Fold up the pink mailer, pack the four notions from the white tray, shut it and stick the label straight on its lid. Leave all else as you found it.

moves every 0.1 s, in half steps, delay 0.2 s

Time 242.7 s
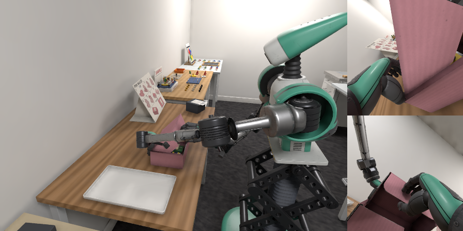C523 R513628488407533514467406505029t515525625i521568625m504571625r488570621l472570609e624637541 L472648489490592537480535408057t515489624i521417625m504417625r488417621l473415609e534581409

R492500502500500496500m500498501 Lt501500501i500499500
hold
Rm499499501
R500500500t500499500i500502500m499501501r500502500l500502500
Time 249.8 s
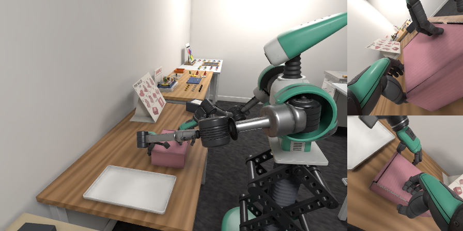C523 R519638489505600499403505523042t515519624i521575625m504577626r487575622l472573609e592624542 L472647489490592537480535409058t515490624i521417625m504417625r488417621l473415609e534581409

R491438549497478544500i500501500r500502500l500505500e543490579 L491446469
R491464563497472553500 L499448458498498501500
R490476565496472555500m500499499 L502446459t500499500r500501500l500501500
R488486566497472557500 L505454460497498499500t500494500i499503500m500501500
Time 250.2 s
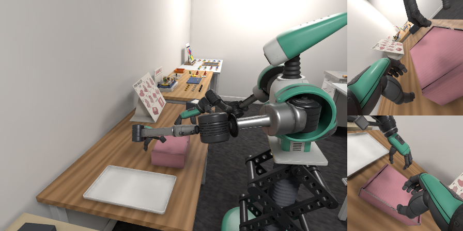C523 R517625496484599497402484512043t515519624i521575625m504577626r487577622l472577610e593620551 L469637484489592537480535408058t515490624i521417625m504417625r488417621l473415609e533576407

R486490567495472558500r500499500 L507458465496498497500t500498500m500502500r500502500l500502500
R486490571496472560500 L512466474494498496500t500496500r500502500l500502500
R492490580498474559500i500501500 L515474481492498497500t501490499i500506500m500504500r500503500l500503500
R506492593499480556500i500499500 L516482488492498497500t500499500i500501500m500500501
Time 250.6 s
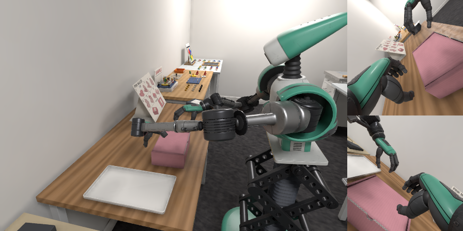C523 R513621509448585489415447495043t515518624i521576625m504576625r487576622l472578609e615619570 L470628477489593535482533407053t515486624i521420625m504419625r488418621l473416609e535569397

R518496605498488550500i500501500m500501500l500499500 L513486491492498497500t500494500i500504500m500502500r500503500l500503500
R538504609501502533500t500504500i500498500m500499500 L513488494492500497500t499503500i501500500m500502500e503474496
R551510609500516518500t500501500r500499500 L513490496492500497500t499500500i500502500m500503500r500502500l500503500
R559510607500526509500t500503500m500499500 L515492495492500497500t500499500m500501500r500502500
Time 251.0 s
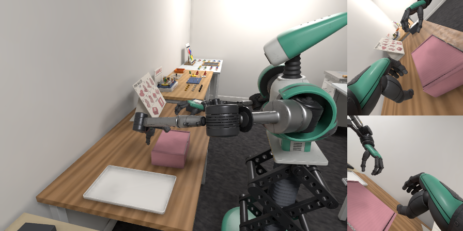C523 R513618527423560481441420486043t515518624i521576625m504576625r487576622l472578609e638615576 L473625474491595530483528405045t515481624i521423625m504421625r488421622l473420609e536564393

R561510606500528504500t500499500m500499500 L516492497492498497500t501492499i500504499m500501499r500503500l500503500
R562510608499530503500 L514492497492498497500t500499500i500501500m500501500r500503500
R562510608499530503500t500499500i500501500m500501500 L513494498492500497500t500494499i500504500m500503500r500504500l500503500
R562512608499530503500i500500501m500500501 L513494498492500497500t500502501i500500501m500501501r500502500
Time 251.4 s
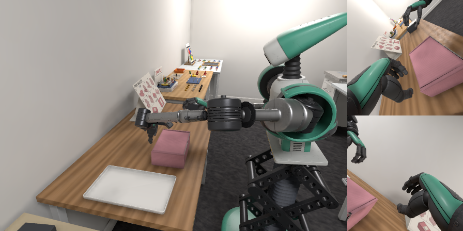C523 R526619551417555496445417495040t515520624i521574625m504575625r487575622l472577609e662618566 L476623473492597524485523404038t515477624i521426625m504423625r488424622l473423609e537558392

R562512608501530502500i500501500m500501500r500499500l500499500 L513496498492498497500t500500501i500503500m500505500r500503500l500503500
R564512607501530502500t500504500i500498500m500499500 L513494500492498497500t500497500i500502500m500502500
R564510607499530503500t500501500i500499500m500498500 L515496499492500497500t501488498i500507499m500504499r500503500l500503500
R564512607499528503500t500503500i500498500m500499500 L513494500492500497500t500499500i500502500m500503500
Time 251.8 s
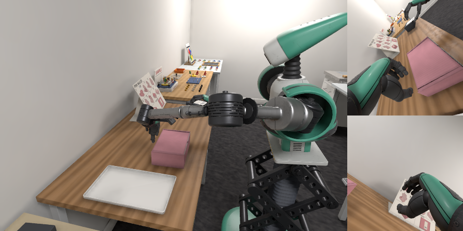C523 R539620572417554512446416505040t515520624i521574625m504575625r487575622l472577609e674619556 L479622473494598518486518403035t515478625i521428625m504427625r488428622l473426609e537555392

R562510608500528504500t500499500i500499500m500499500 L513496500492500497500t500496499i500503499r500503500l500503500
R561512606502528504500 L513496500492498497500t499504501i500500501
R560510604499530503500r500499500l500499500 L515496499492498497500t500499500i500501500r500503500l500503500
R561510602499528503500e502506481 L513496500492500497500t500492498i500504499m500502499e502492499
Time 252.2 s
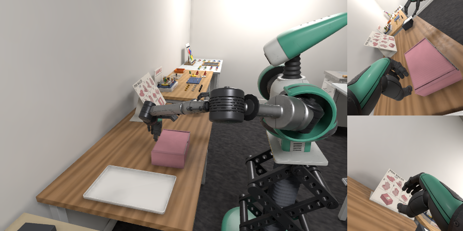C523 R551622594419551527451414514037t515521624i521573625m504574625r487574622l472577609e679620547 L482621473496599513487512402026t515472624i521432625m504430625r488431622l472429609e538552392

R560508604499528503500e492516475 L513496500492500497500t500498500i500503500m500505500r500503500l500503500e502498499
R560510604502528504500m500499500e484520477 L513496500492500497500t500496500i500503500m500502500
R556512601502528504500t500501500i500499500m500498500r500499500l501498500e478524482 L513496500492498497500t500504502i500499501l500502500
R548530597501526502500t500504500i500498500m500499500e469528491 L513496500492498497500t500502501i500499500m500501500r500502500
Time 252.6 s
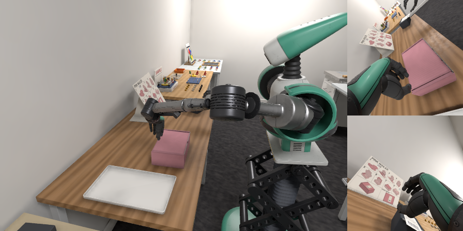C523 R563623616424550542456413523037t515521624i521573625m504573625r487573622l472576609e678623542 L485620473498600508487507401020t515469624i521435625m504433625r488434622l472432609e538550392

R533552586501522502500t500501500m500498500r500497500 L513496500492498497500t500494498i500504499m500503499r500503500l500503500e500496500
R508580563t500504500i500498500m500499500l500498500 L513494500492500497500t500498500i500502500m500502500r500502500l500502500e503496496
R489594537500506500500t501511498i499494499m500496500 L513498498492500497500t500498500i500501500r500502500e500498500
R485568514500502500500t500502500i500499500m500499500 Lt501490497i500504499m500502499e502496499
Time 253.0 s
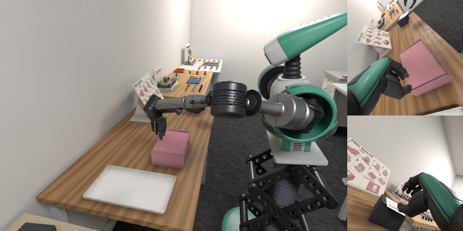C523 R571631633430548553461412529034t515523624i521571625m504572625r487571622l473574609e673627541 L487620472499600503488503401017t515468623i521436625m504435625r488436622l472434609e538549393

R492530502t500498500m500499500 L504500500t500501500i500501500m500502500
Lt500498499i500501500m500501500
L502500499t500493498i500504499m500502500
Lt500503501i500499500m500499500
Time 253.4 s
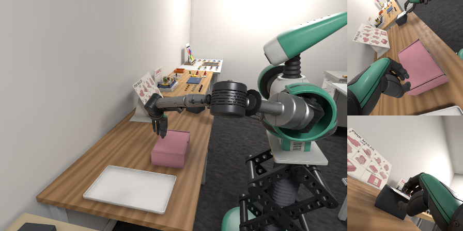C523 R569642636431548554462412529029t515526624i521569625m504570625r487570622l473573609e663633539 L488620472500600500488500401011t516464623i521439625m504436625r488437621l472435609e539548392

Lt500497500i500502500m500501500
Lt499508503i500497502m500501501
L501500502i500499501
hold
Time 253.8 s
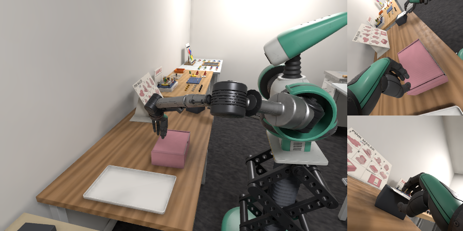C523 R569642636431548554462412529031t515524624i521570625m504570625r487570622l473573609e663633539 L489620472500600500488500401010t515463623i521440625m504437625r488438621l472435609e539548392

hold
hold
R491500513r500499500l500498500
R481500525501500502500t500505500i500497500m500499500r500497500l500497500
R476498528t500503500m500497500
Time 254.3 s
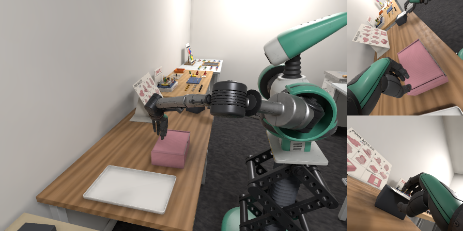C523 R569642637431548554462412529031t515524624i521570625m504570625r487570622l472572609e662633540 L489620472500600500488500401015t515468625i521438625m504438626r488438621l472435609e539548393

R477500522501500502500t500503500i500498500m500499500r500496500l500496500
R480500519t500500501i500499500m500499500l500498500
R482500513t499500500l500498500
R488498508t500506499i500497500m500498500
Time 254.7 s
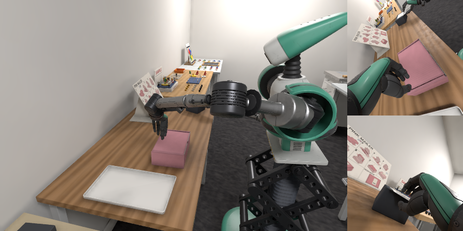C523 R564642642430547554463412529025t515527624i521567625m504568625r487566622l472568610e657633545 L489620473500600500488500401015t515468625i521438625m504438626r488438621l472435609e539548393

Rt500501500i499500500m500499500
Rt501505499i500498500
Rt500499500i500498500m500498500r500497500l500497500
Rt500503500i500496500m500495500r500494500l500494500
Ri500495500
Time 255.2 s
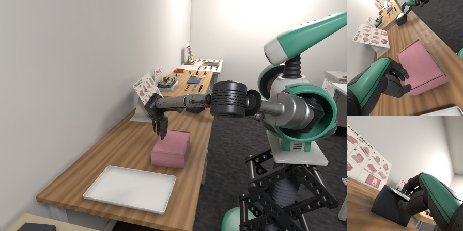C523 R563642643430547554463412529020t515531624i521565625m504567625r487565622l472567610e656633546 L489620472500600500488500401015t515468625i521438625m504438626r488438621l472435609e539548393

Ri500495500m500495500r500494500l500494500
Rt500503500i500495500m500495500r500494500l500494500
Ri500495500m500495500r500494500l500494500
Rt500503500i500495500m500495500r500494500l500494500
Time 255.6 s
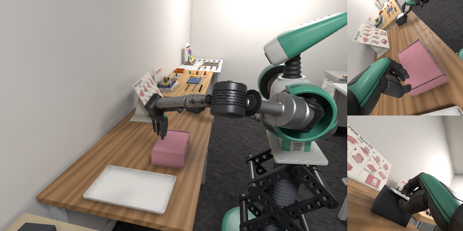C523 R563642643430547554463412529013t515533624i521560625m504561625r487558622l472560610e656633546 L489620472500600500488500401015t515468625i521438625m504438626r488438621l472435609e539548393

Rt500503500i500495500m500495500
Rt500503500i500494500m500495500r500499499
Rt500503501i500500499m500495500
Rt500504500i500501499m500500499
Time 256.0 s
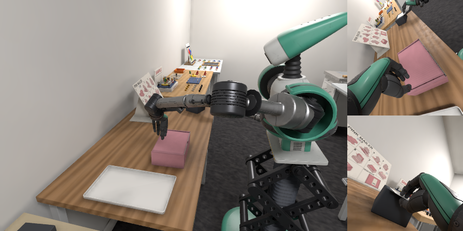C523 R563642643430547554463412529004t515536624i521555626m504555626r487553623l472554610e656633546 L489620472500600500488500401015t515468625i521438625m504438626r488438621l472435609e539548393

Rt500504498i500495498m500498498r500499500l501496500
Rt501509496i499492498m500496497
Rt501512495i499489497m501494497r501498499
Rr501498499
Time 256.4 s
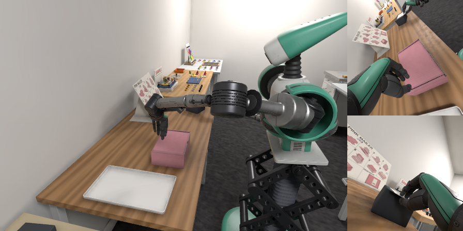C523 R563642643430547554463412528002t515538624i521555625m504556626r487553622l472553610e656633546 L489620472500600500488500401015t515468625i521438625m504438626r488438621l472435609e539548393

Rm501495498
Re508496507
Re518490514
R503506501e523484520
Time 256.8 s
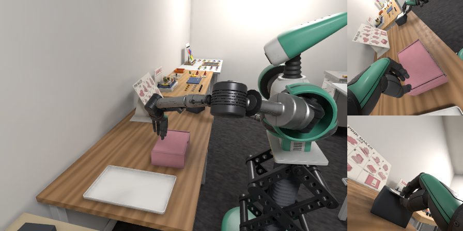C523 R563641643430546554463411528000t515539623i521553626m505554625r488552621l473549610e656633546 L489620472500600500488500401015t515468625i521438625m504438626r488438621l472435609e539548393

Re524482522
Re524480522
R504506503e522480523
Re521478521
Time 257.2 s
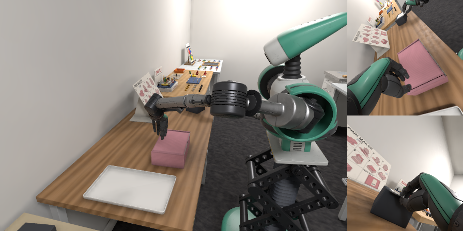C523 R562641643430546554463411528000t516539623i521553626m505554625r488552621l473549610e660630550 L489620472500600500488500401015t515468625i521438625m504438626r488438621l472435609e539548393

R505506502e520478523
R505506502499502498500e521474525
Re522472527
R506506504e521468530
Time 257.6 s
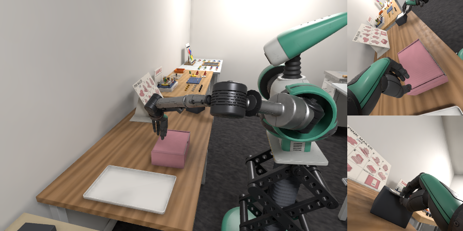C523 R562641643429546554463411528000t516540623i521553626m505554625r488552621l473549610e664625555 L489620472500600500488500401015t515468625i521438625m504438626r488438621l472435609e539548392

Re520466532
R509506505e519460535
R509506505e518454540
R510504506499502498500e516446546
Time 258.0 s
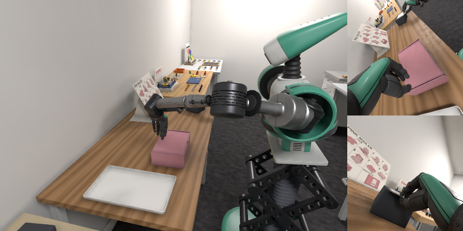C523 R562641642429546554464411528000t516540623i521553626m505554625r488552621l473549610e667621560 L488620472500600500488500401015t515468625i521438625m504438626r488438621l472435609e539548392

R510504506e511440550
R511502508e507436550
R510498506499502498500e504456531
R509492505t497509497m500497499r500498499e506484508
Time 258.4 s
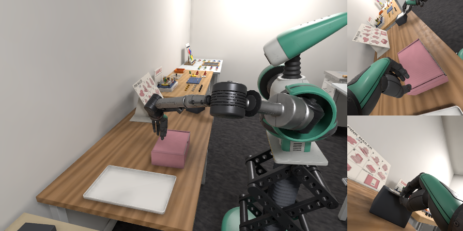C523 R562641642429546554464411528000t518540623i521553626m505553625r488552621l473549610e670607571 L488620472500600500488500401015t515468625i521438625m504438626r488438621l472435609e539548392

R506486504e509498496
R508482503
R504478500
R502476499501500502500
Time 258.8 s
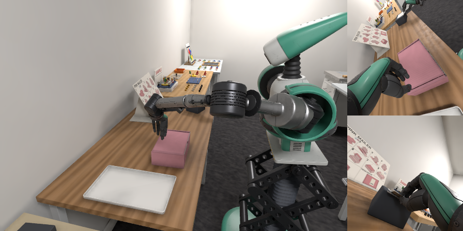C523 R562640643430547554463412529000t516540623i521552625m505553625r488552621l473549610e671605572 L489620473500600500488500401015t515468625i521438625m504438626r488438621l472435609e538549393

R500472500504500503500t499509497m500497499r500501500
R500470500504500505500
R500466500504500505500
R500466500505500506500
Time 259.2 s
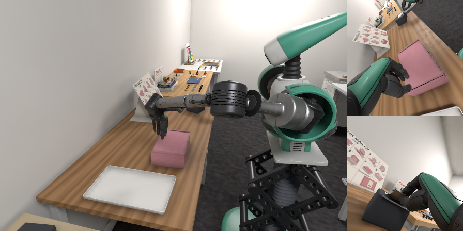C523 R563635643430546554464411528000t516541623i521551625m505553625r488551620l473549610e673605571 L489620473500600500488500401015t515468625i521438625m504438626r488438621l472435609e539548393

R502462499506500508500
R505460497507500510500
R508454494509500513500
R506450490512500514500
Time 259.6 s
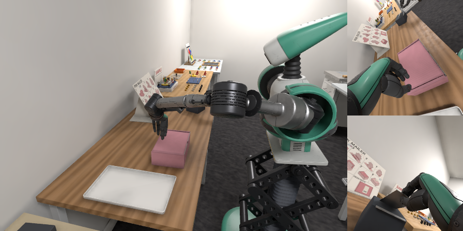C523 R563627643427540556468408524000t516541623i521551625m504553625r488552621l473549610e674604570 L489620472500600500488500401015t515468625i521438625m504438626r488438621l472435609e539548392

R498454474512498514500e508500494
R487460451509494513500e508504489
R472478425505492511500e505512484
R458492405503490505500e502520481
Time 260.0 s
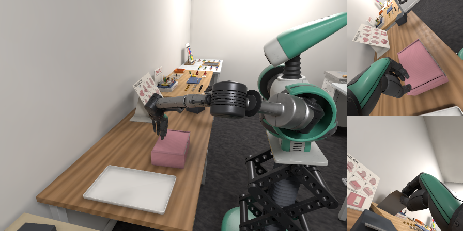C523 R564618640424530558476405518000t516541623i521551625m504553625r488552621l473549610e676604569 L489620472500600500488500401015t515468625i521438625m504438626r488438621l472435609e539548392

R450500393501486502500e498522483
R449502391501486502500e497524484
R449502391501486502500e491524487
R451504391501486502500e487526486
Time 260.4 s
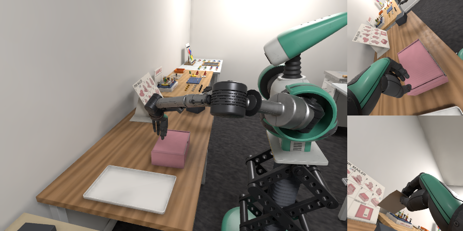C523 R555615620419525552479403514000t516541623i521551625m504553625r488552621l473549610e676609565 L489620472500600500488500401015t515468625i521438625m504438626r488438621l472435609e539548393

R451502391501486502500e483526488
R451502391500486500500
R449502391500484500500
R449500391501484502500
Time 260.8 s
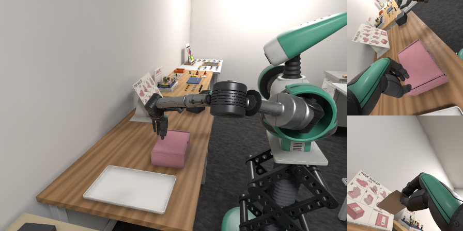C523 R545616598414523546480403512000t516541623i521551625m504553625r488552621l473549610e672615561 L489620472500600500488500401015t515468625i521438625m504438626r488438621l472435609e539548393

R449500391501486502500e466534485
R451502391501486502500
R451502391503484501500
R451502391502484499500
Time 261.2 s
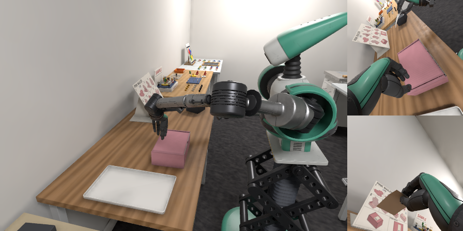C523 R536616578411523539479403510000t516541623i521551625m504553625r488552621l473549610e668621558 L489620472500600500488500401015t515468625i521438625m504438626r488438621l472435609e539548393

R451502391500486500500
R451502391501486502500e449536469
R451502391501486502500e447532473
R453502391501484502500
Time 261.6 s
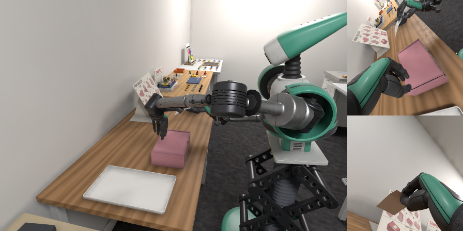C523 R525617554407522530479402507000t516541623i521551625m504553625r488552621l473549610e656631550 L489620472500600500488500401015t515468625i521438625m504438626r488438621l472435609e539548393

R457506390501486502500
R462510387501488502500
R470518385501492502500
R479524385502494504500
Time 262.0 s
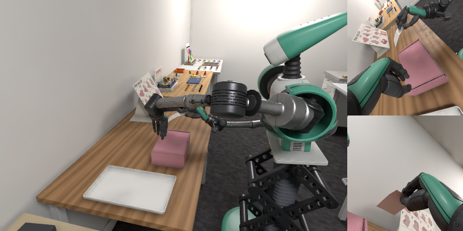C523 R516618531405520522480402505000t516541623i521551625m504553625r488552621l473549610e646637542 L489620473500600500488500401015t515468625i521438625m504438626r488438621l472435609e539548393

R487530384e462514454
R492530388500498504500e461510461
R495520427e472506478
R498508470
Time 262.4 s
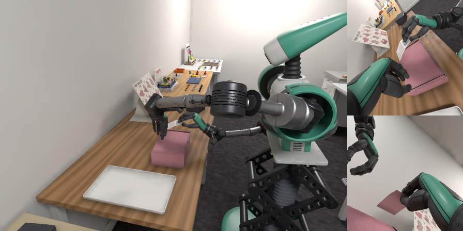C523 R512623508404518519482402504000t516541623i521551625m504553625r488552621l473549610e638640532 L489620472500600500488500401015t515468625i521438625m504438626r488438621l472435609e539548393

hold
hold
hold
hold
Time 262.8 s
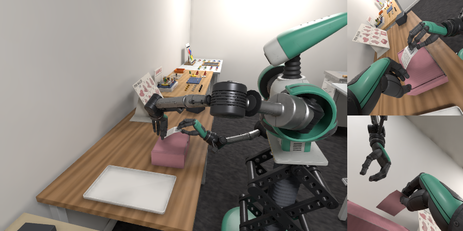C523 R511625501403517519483402504000t516541623i521551625m504553625r488552621l473549610e636641531 L489620472500600500488500401015t515468625i521438625m504438626r488438621l472435609e539548393

R499510498500508500500
R500522496500516500500
R502528495502514499500
R504528498501506497500
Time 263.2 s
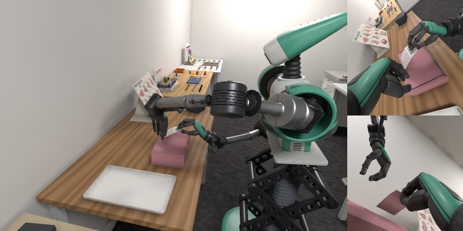C523 R511626502404517522483402505000t516541623i521551625m504553625r488552621l473549610e635641528 L489620472500600500488500401015t515468625i521438625m504438626r488438621l472435609e539548393

R504526500500500496500
R506522499496500493500
R508518498496500493500m500496498
R507516496497500490500
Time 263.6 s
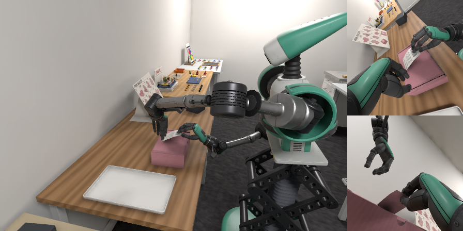C523 R512632501405519526481402505000t516541623i521551625m504553625r488552621l473549610e636641527 L489620472500600500488500401015t515468625i521438625m504438626r488438621l472435609e539548393

R505518497497500484500e514498497
R504514498494500478500e514498497
R503508501496500482500e509498500
R502504499498500492500e504500500
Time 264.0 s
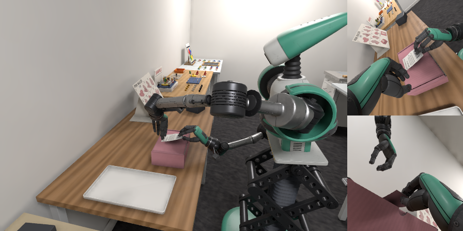C523 R513636501408529526473404508000t516541623i521551625m504552625r488552621l473549610e639641526 L489620472500600500488500401015t515468625i521438625m504438626r488438621l472435609e539548393

R500500500
hold
hold
hold
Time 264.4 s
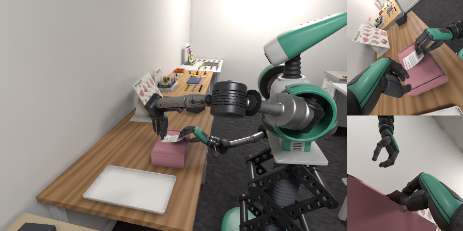C523 R513637501409534525467406509000t516541623i521551625m504552625r488552621l473549610e639641526 L489620472500600500488500401015t515468625i521438625m504438626r488438621l472435609e539548393

L510506544
L518514587
L525518615
L524520613500498500500
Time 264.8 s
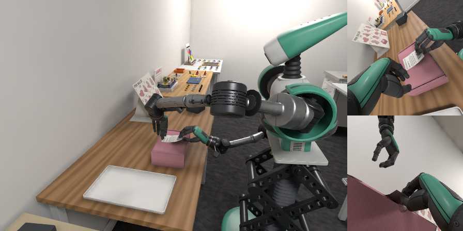C523 R513637501409534525467406509000t516541623i521551625m504552625r488552621l473549610e639641526 L489620475500600500489500401015t514468625i521438625m504438626r488438621l472435609e538548394

L523532602
L521548583501498502500
L511562550
L505566520
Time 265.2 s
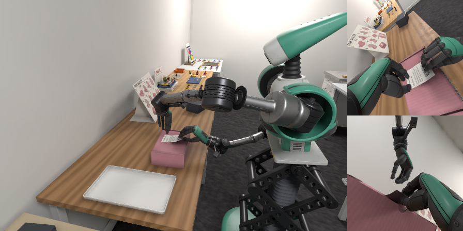C523 R513637501409534525467406509000t516541623i521551625m504552625r488552621l473549610e639641526 L494625497501600499489500401015t514468625i521438625m504438626r488438621l472435609e535551411

L498554501
L501538497
L500518500
L502510499i500499500
